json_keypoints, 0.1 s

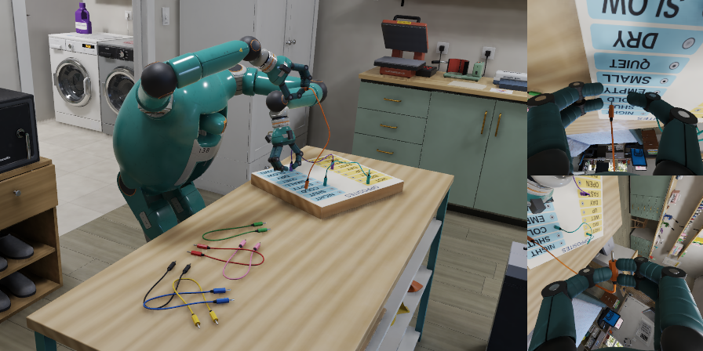R 510 -23 377, 50 69 -53, 9 57 82, 5, tips 0 -13 130, 12 9 132, -12 9 131. L 470 -10 92, 34 -12 -93, 34 94 0, 29, tips 0 24 130, 12 -22 131, -12 -23 130. Base. Camera 1202 -1532 705, -45 82 -35, 87 50 6
{"right": {"points": [450.8, -105.9, 440.5, 509.3, -30.5, 366.7, 511.5, -16.4, 387.1], "thumb": [0.0, -12.9, 129.9], "index": [11.5, 9.0, 131.5], "middle": [-11.5, 9.3, 131.1]}, "left": {"points": [429.2, 5.1, 204.2, 478.6, 13.3, 92.4, 461.7, -32.7, 92.3], "thumb": [0.0, 23.7, 130.0], "index": [11.5, -22.2, 130.7], "middle": [-11.5, -22.6, 130.4]}, "base": [0.0, 0.0, 0.000]}

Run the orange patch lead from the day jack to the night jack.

{"right": {"points": [450.7, -105.9, 440.5, 509.5, -29.1, 368.8, 511.2, -17.8, 385.1], "thumb": [0.0, 4.0, 116.1], "index": [11.5, -3.9, 124.0], "middle": [-11.5, -2.8, 124.0]}, "left": {"points": [433.9, 3.6, 202.3, 484.3, 11.2, 91.0, 467.1, -35.0, 90.9], "thumb": [0.0, 23.6, 130.0], "index": [11.5, -22.4, 130.6], "middle": [-11.5, -22.1, 130.4]}, "base": [-0.1, 0.0, 0.000]}
